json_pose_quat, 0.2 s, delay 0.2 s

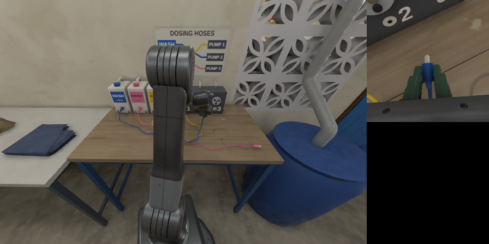R 552 -342 80, 44 -36 -82, -62 -79 1, 17. Base. Camera -85 -23 553, 77 -20 -61, -26 -97 0
{"arm": {"position": [0.552, -0.342, 0.080], "rotation": [0.102, 0.903, -0.311, 0.279], "gripper": 0.017}, "base": [0.000, 0.000, 0.000]}

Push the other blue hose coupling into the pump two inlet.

{"arm": {"position": [0.610, -0.338, 0.060], "rotation": [0.055, 0.939, -0.172, 0.293], "gripper": 0.000}}
